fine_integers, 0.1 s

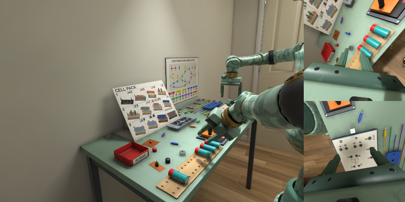R 422 -302 154, 0 0 -100, 99 -12 0, 92. L 410 234 99, 69 -18 -70, -73 -22 -65, 36. Base. Camera 223 840 388, 57 -79 -22, -82 -57 -5
42159,-30162,15443,23449,20867,54,9161,41029,23419,9895,-19909,17100,-9809,3568,0,0,0

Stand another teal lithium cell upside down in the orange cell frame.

42176,-30162,15438,23446,20865,49,9161,41038,25857,9763,-21614,15641,-10119,3567,5,-4,-1
